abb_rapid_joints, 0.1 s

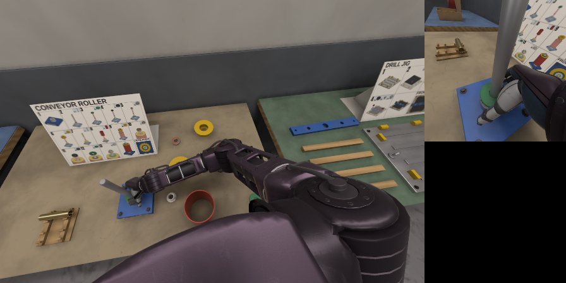R joints 45 3 -97 82 19 -35 85, 355 233 54, -27 45 -85, 87 50 -1, 60, tips 13 -10 103, 13 89 104, 5 36 63, -8 34 55, -18 33 49. Torso joints 769. Base. Camera 115 -25 695, 49 -19 -85, -36 -93 0
MoveAbsJ [45.4,3.4,-97.2,81.8,18.6,-35.1,84.6], vmax, fine, tool0;
g_MoveTo 60.4;
Set_thumb [12.7,-10.1,103.3];
Set_index [12.5,89.2,103.7];
Set_middle [5.3,36.4,62.6];
Set_ring [-8.4,33.7,55.3];
Set_little [-18.2,32.6,49.2];
Set_torso [768.5];
Set_base [0.0,0.0,0.0];

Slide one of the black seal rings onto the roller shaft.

MoveAbsJ [46.3,4.3,-97.0,83.5,19.4,-35.9,84.5], vmax, fine, tool0;
g_MoveTo 51.6;
Set_thumb [12.7,-1.1,104.3];
Set_index [12.5,77.2,104.7];
Set_middle [5.4,36.5,62.7];
Set_ring [-8.5,33.6,54.9];
Set_little [-18.0,32.6,49.4];
Set_base [0.0,-0.1,0.0];
